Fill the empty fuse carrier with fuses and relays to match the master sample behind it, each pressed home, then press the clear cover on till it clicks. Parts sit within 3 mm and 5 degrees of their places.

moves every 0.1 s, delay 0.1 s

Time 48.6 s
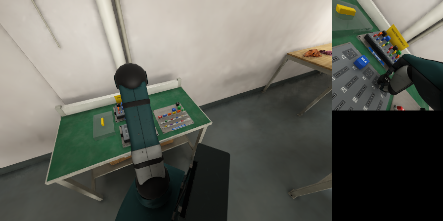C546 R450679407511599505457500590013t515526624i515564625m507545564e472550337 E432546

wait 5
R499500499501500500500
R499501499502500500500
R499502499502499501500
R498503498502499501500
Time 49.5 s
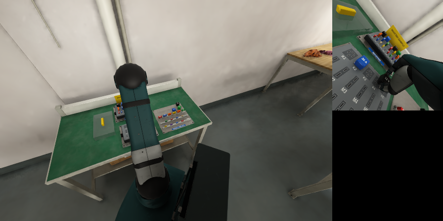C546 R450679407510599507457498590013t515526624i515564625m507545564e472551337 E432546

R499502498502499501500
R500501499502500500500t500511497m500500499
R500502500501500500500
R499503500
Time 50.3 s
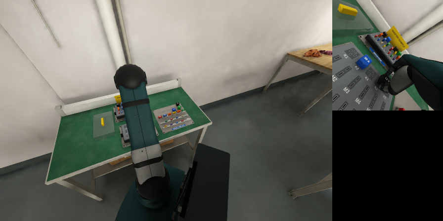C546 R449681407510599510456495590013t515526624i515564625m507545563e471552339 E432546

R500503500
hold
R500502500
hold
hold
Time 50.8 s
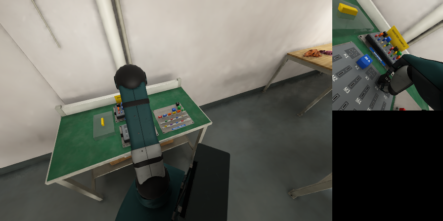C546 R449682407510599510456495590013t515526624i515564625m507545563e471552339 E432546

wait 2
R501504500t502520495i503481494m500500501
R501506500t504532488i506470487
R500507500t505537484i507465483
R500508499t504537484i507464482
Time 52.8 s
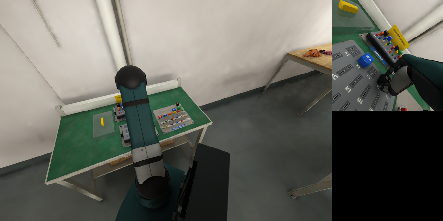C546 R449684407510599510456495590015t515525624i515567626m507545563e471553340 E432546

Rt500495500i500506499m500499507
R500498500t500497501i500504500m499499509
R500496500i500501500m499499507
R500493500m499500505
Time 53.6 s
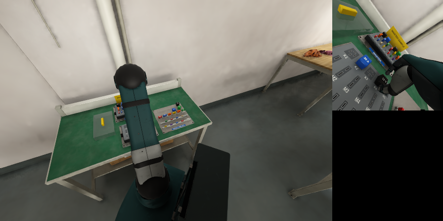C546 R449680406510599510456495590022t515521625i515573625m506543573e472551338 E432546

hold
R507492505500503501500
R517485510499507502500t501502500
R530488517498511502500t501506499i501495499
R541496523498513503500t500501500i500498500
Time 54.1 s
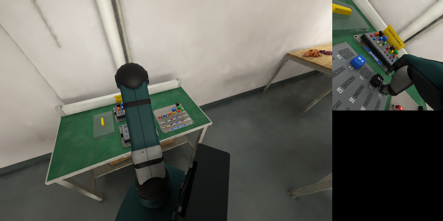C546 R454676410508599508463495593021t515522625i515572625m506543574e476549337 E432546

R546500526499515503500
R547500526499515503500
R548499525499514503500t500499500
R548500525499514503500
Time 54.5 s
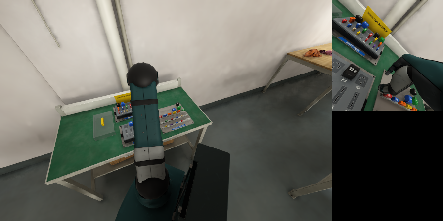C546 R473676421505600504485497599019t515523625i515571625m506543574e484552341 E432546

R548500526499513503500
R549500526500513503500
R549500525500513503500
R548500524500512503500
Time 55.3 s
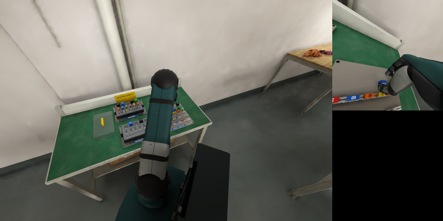C546 R514676443496600501524500597019t515523625i515571625m506543574e501564351 E432546

R539509519501508502500
R529516514501506501500
R518517509501504500500
R509515504
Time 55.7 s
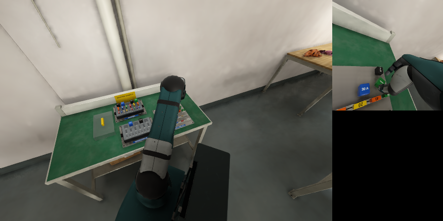C546 R528681451493600502535501594019t515523625i515571625m506543574e507574356 E432546

R504509501
R501503500500500500500
hold
hold
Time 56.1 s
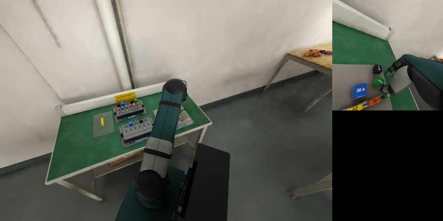C546 R530684452493600502536500593019t515523625i515571625m506543574e508576357 E432546

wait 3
R500505500
R499511500
R499513500
R499512500
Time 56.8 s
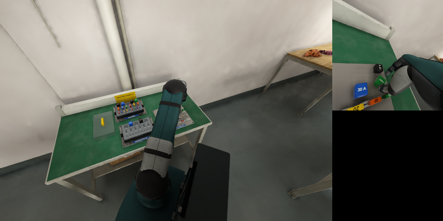C546 R530687452493600502536500593019t515523625i515571625m506543574e508578358 E432546

R500509500
R500507500
R500504500
hold
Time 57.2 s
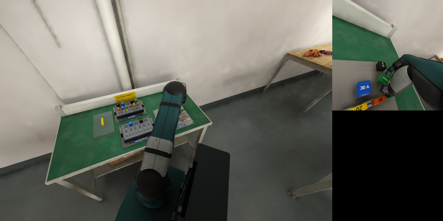C546 R529691452493600502536500593019t515523625i515571625m506543574e508580359 E432546

hold
Rt500505500i500495500
hold
Rt500505500i500495500
Rt500505500i500495500
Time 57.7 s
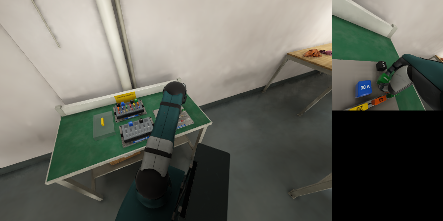C546 R530691452493600502536500593013t515527625i515567626m506543574e508580359 E432546

Rt500503499i500497499
Rt501507498i501493498m500500498
Rt501510497i501489497m500500497
Ri501490497
Rt501510497i501489497m500500497
Rm500500497
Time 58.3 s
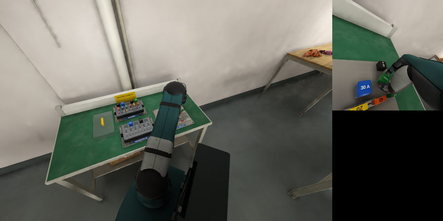C546 R529691452493600502536500593012t515528624i515566625m506543571e509580359 E432546

Rm500500497
hold
Rm500500497
R500496500
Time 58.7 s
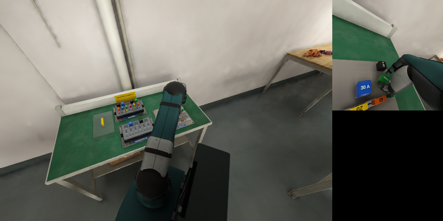C546 R529691452493600502536500593012t515528624i515566625m506543567e509580359 E432546

R500489500
R500482499501499499500m500501497
R500477499
R495477502500499500500
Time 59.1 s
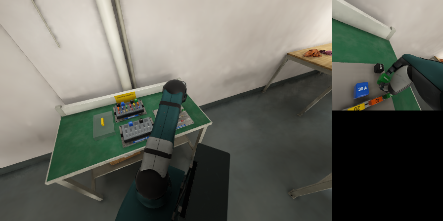C546 R530684452494600503535499594012t515528624i515566625m506544564e508575357 E432546

R486482505499498500500
R477489509500496500500
R470495512500495500500
R467499512500494500500
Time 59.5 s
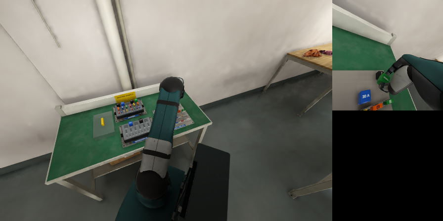C546 R520679455494600503530499595012t515528624i515566625m506544563e504573357 E432546

R467501512500494500500
R474505510500496500500
R486514505
R494518502
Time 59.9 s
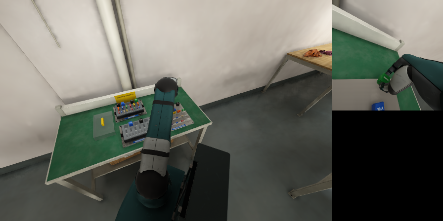C546 R510682459494600502524500597012t515528624i515566625m506544563e499577359 E432546

R498520500500500500500
R499517500t500510498m500501499
R500513500
R500508500501500500500
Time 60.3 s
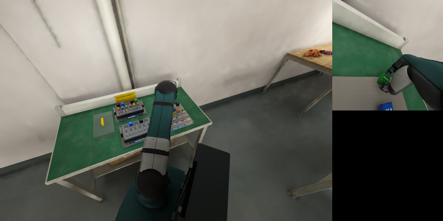C546 R510689459493600502524500597013t515527624i515566625m506545563e499581361 E432546

R500507499
R500505499
hold
hold
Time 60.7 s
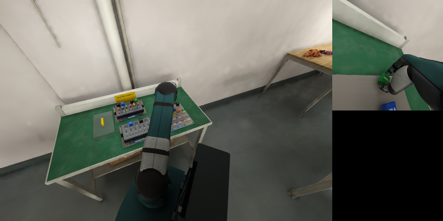C546 R510691459494600502524499597013t515527624i515566625m506545562e499583362 E432546

R500499500
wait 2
R501500500501507505500t500509498i501491498
R502501499502514510500t500508498i501493498
R502502499504517512500t500507499i501494499m500500501
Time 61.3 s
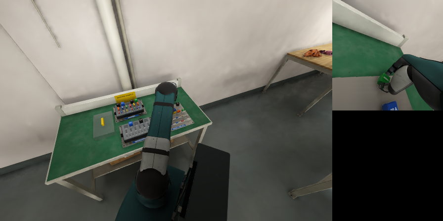C546 R510691459486599505534500594013t515527624i515566625m506545562e500583362 E432546

R502502498506519513500t500506499
R502502497508519514500t501505499i501495499m500499502
R502502497509519514500m500499502
R501503497510518514500t501504499m500499502
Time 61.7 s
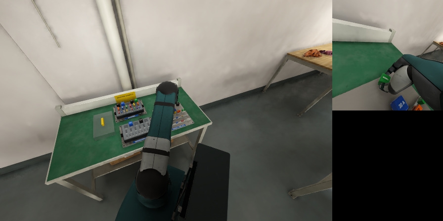C546 R510691459470593523559500581013t515528624i515566625m506544564e501581361 E432546

R501503497511516513500m500500502
R501503497511513512500i500496499m500500502
R501503497511511511500m500500502
R501503497510509509500
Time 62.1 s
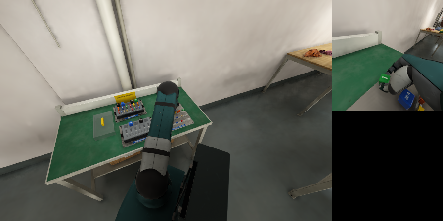C546 R510692459460580545575500566013t515527624i515566625m506544566e501582361 E432546

R500503498509507507500t500503499i500497499
R500502499505504504500t500501500i500499500
R500500500t500499500i500501500m500500499
Rt500497500i500503500
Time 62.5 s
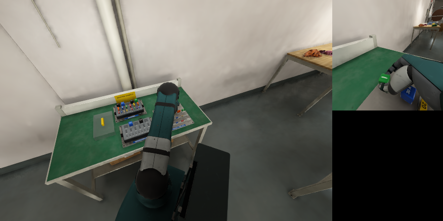C546 R510692458458573554579500561014t515526624i515567625m506544567e502583362 E432546

R500500500500500500500t500495500i500505500
Rt500494500i500506500m500500502
Rt500496500i500504500m500500506
Rm500500506
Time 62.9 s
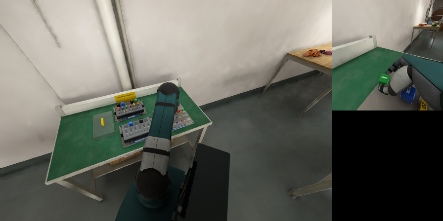C546 R510692458458573554579500561022t515521624i515573625m506544568e502583362 E432546

Rm500500506
R500498500m500500502
R500490500500499499500m500500502
R499483500500497497500
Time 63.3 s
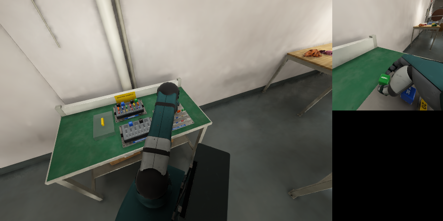C546 R510690458459574554579500561023t515520624i515573625m506544573e502582361 E432546

R499486500499492490500
R498493501497487482500
R498496502496483478500
R497497502496481476500
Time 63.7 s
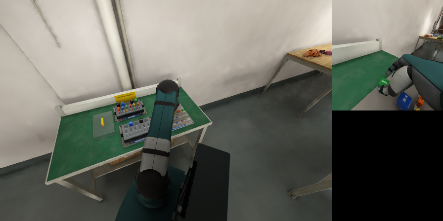C546 R510687458469584544565485575023t515520624i515573625m506544574e501578360 E432546

R496497502496481475500
R496497502496481475500
R496497501496481475500
R496497501496480475500
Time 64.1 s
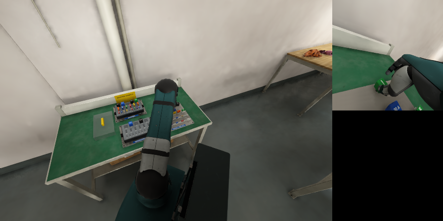C546 R509686459492594532531471591023t515520624i515573625m506544574e499577359 E432546

R496498501496480475500
R496499500497480475500
R496499500497481475500
R496500500497481476500
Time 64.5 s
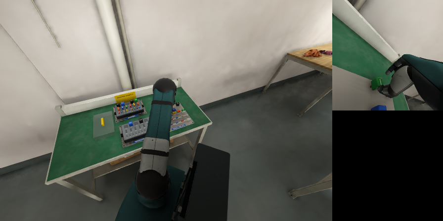C546 R509685459520594529491472596023t515520624i515573625m506544574e497576359 E432546

R496500499497481475500
R497500499497481475500
R497500499497482477500
R497500499498484480500
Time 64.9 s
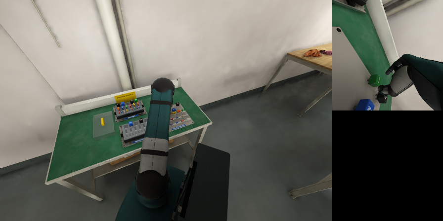C546 R509685459544583535456486589023t515520624i515573625m506544574e495576359 E432546

R498500499498487483500
R499500499499490487500
R500500499499493491500
R500500499499496494500
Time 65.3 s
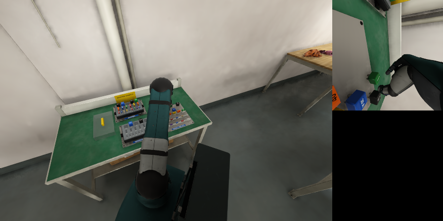C546 R508684458554573541441499580023t515520624i515573625m506544574e494576359 E432546

hold
hold
R500500500500500500500
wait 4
R500506501
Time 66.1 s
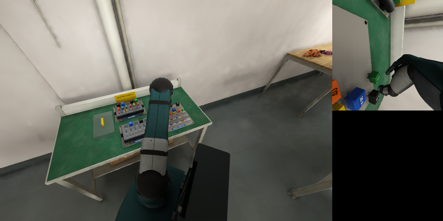C546 R508684458555572542439500579023t515520624i515573625m506544574e494576359 E432546

R501512501501500500500
R501514501
R501511501
R500509500
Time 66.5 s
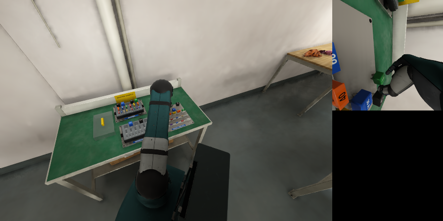C546 R509690459555572542439500579023t515520624i515573625m506544574e495580361 E432546

R500507500
R500504500
hold
hold
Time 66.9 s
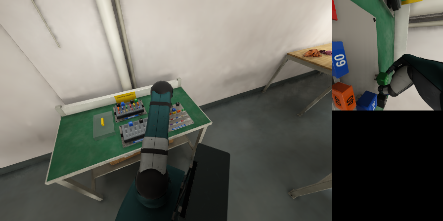C546 R509692459555572542439500579023t515520624i515573625m506544574e495581362 E432546

Rt500505500i500496500
hold
Ri500496500
Rt500504500i500495500
Rt500504500
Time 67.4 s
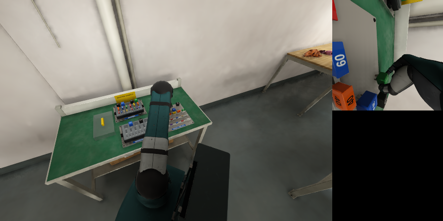C546 R509692459555572542439500579016t515525624i515569625m506544574e495581362 E432546

Ri500495500
Rt500499500i500499500
Rt500503499i500495499
Rt501508498i501492498m500500497
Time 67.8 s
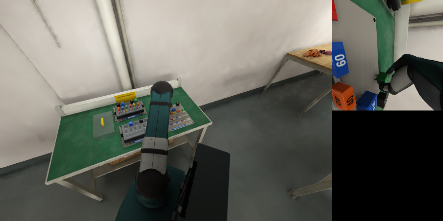C546 R509692459555572542439500579014t515526624i515567626m506544574e495581362 E432546

Rt501511497i501490497
Rt501510498m500500497
Rt501510498i501490498m500500497
Rm500500497
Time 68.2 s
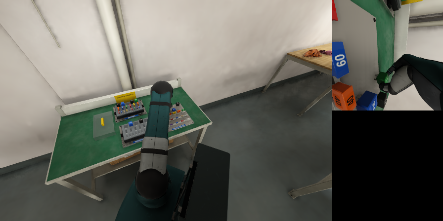C546 R509692459555572542439500579012t515527624i515566625m506544570e495581362 E432546

Rm500500497
Rm500500497
R500500500498502502500t500508498i501492497m500500497
R501500501495505506500t500507499i501493498m500500497
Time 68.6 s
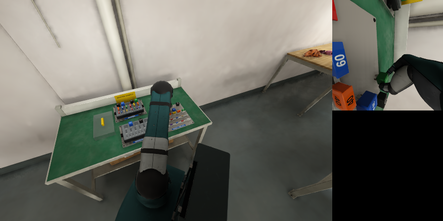C546 R509692459555573541440500580012t515527624i515566625m507544567e495581362 E432546

R501500502493508510500t500506499i501494499m500500497
R501500502492510512500t501505499i501495499m500501498
R502500502492513514500m500501500
R502500503492515516500t502504499i501495499m500500502
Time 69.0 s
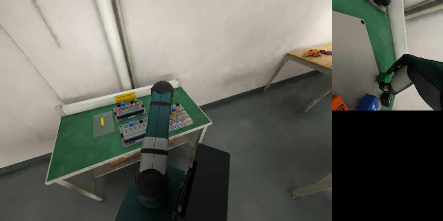C546 R509692459545586524453499588013t514527624i515566625m507544564e496581362 E432546

R502500503492518517500t501504499
R502500503493521518500i501496499m500500502
R503500502495523519500
R503500502497526520500m500500501
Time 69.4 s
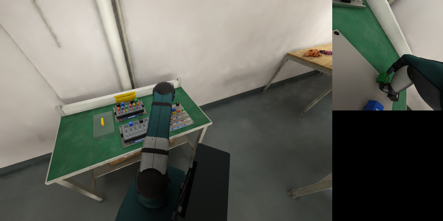C546 R509692459523597504482500598013t514527624i516566625m507544566e498583363 E432546

R504500501499528521500i500496499m500500501
R504500500502530521500
R504501499504530521500m500500501
R504501499506529520500
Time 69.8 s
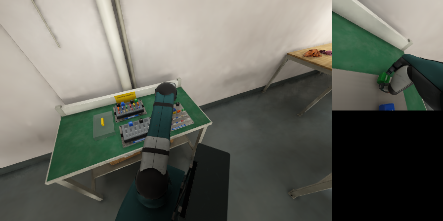C546 R510692460492600503527500596013t515527624i515566625m507544567e500584362 E432546

R503502498508527519500
R503502497510524518500
R503502497511522517500
R502502497511519515500
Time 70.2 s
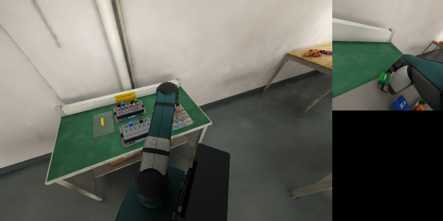C546 R510693459469592524561500579013t515527624i515566625m507544567e501582362 E432546

R501503497512515513500
R501503497512513512500
R501502497511511511500
R500502498511509509500
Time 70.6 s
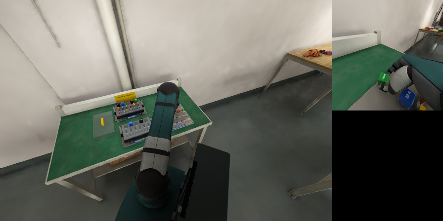C546 R510693459460579547576500565013t515527624i515566625m507544567e502583362 E432546

R500502499508506506500t500502500i500498500
R500501499t500501500i500499500
Rt500498500i500502500
Rt500496500i500504500
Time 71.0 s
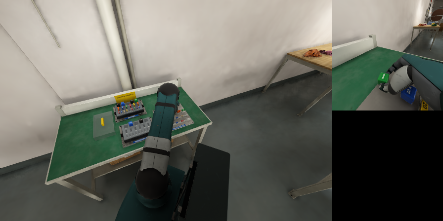C546 R510693459458573554579500561014t515526624i515567625m507544567e502584362 E432546

Rt500495500i500505500
Rm500500501
Rt500497500m500499503
Ri500501500m500499505
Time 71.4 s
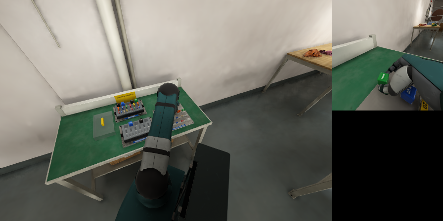C546 R510693459459573554579500561021t515522624i515572625m507544568e502584362 E432546

Ri500501500m500500505
R500494500
R500485500500499498500
R499483500499495493500m500500501
